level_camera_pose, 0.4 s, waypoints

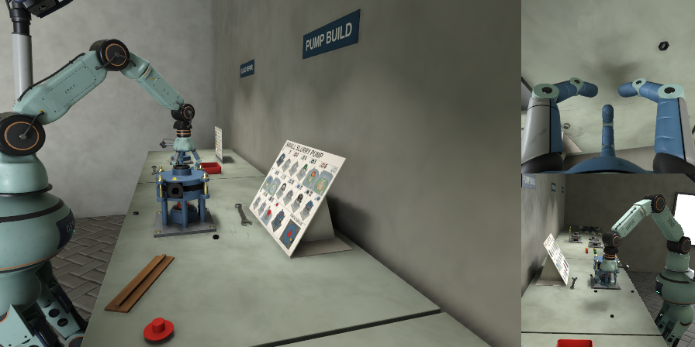R -323 298 1376, 0 100 0, 48 0 88, 33, tips 0 -25 132, 21 12 133, -21 12 132. Base. Camera 1258, 0 22 98, 100 -1 0
R419574594500600500548500588033t500500500i500500500m500500500 B500500500

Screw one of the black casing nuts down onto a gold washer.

R406593624500600500521500598034
